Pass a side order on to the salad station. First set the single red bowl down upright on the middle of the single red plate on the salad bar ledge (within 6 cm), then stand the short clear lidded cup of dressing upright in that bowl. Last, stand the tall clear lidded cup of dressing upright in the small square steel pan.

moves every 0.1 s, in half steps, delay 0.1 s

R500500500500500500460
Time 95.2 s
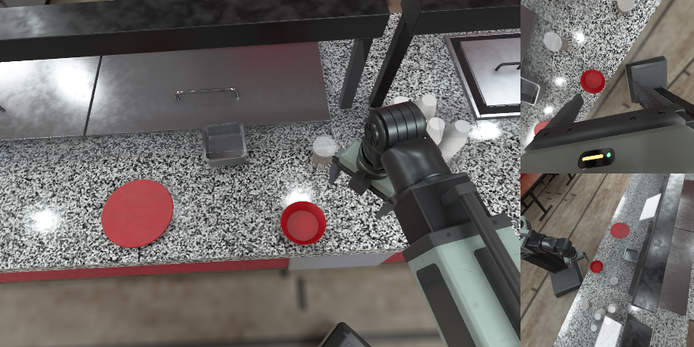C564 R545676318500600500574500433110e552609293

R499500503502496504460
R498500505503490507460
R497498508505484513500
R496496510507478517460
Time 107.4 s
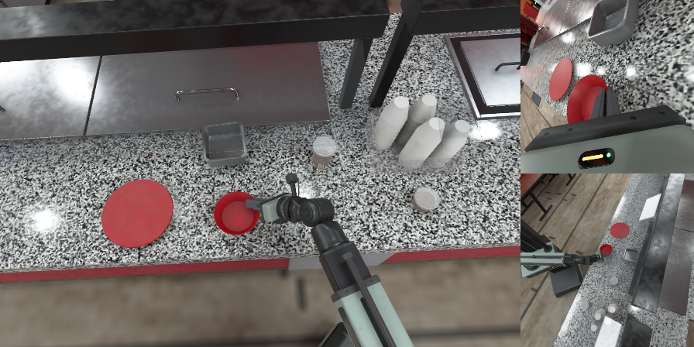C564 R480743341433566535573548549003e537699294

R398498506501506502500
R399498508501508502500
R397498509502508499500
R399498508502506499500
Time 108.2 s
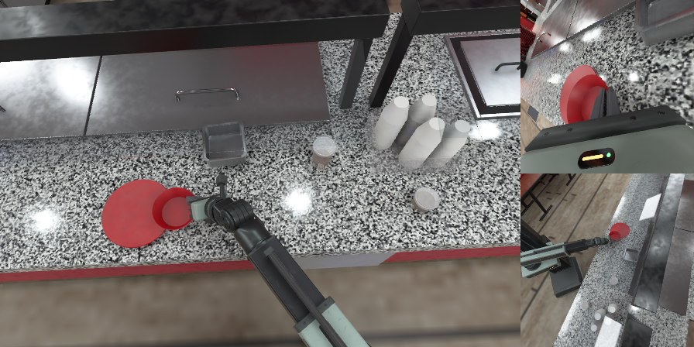C564 R434743344438566543578547542003e494699296

R399498508500508500500
R401498507501506502500
R411498505501506502500
R422498505502506499500
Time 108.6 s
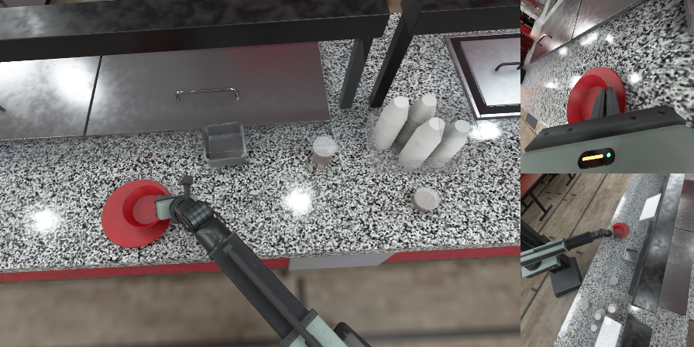C564 R412744346440566546580546537003e472699297

R441498505
R460498504501502502500
R481498501
R491500499
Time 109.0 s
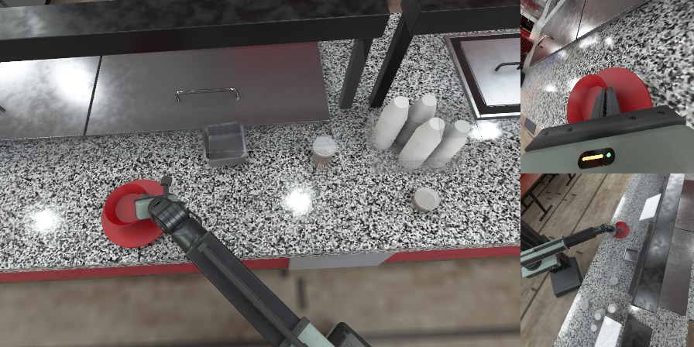C564 R400744347442566548581546535003e458699297

hold
hold
hold
R500502500
R500514500e498512501
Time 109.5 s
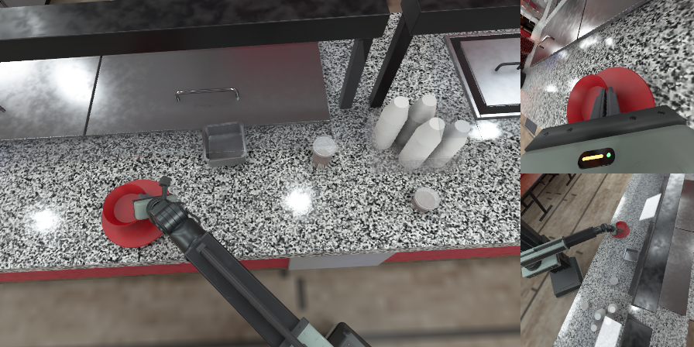C564 R399744347442566548581546536003e457700297

R500526500500500500500e500526500
R500526500e500526500
hold
R502502499
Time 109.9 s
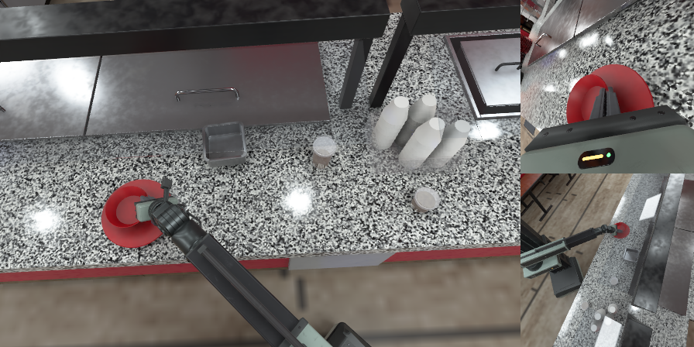C564 R399748347442565548581546536003e457704297

hold
hold
hold
R501502502500500500521
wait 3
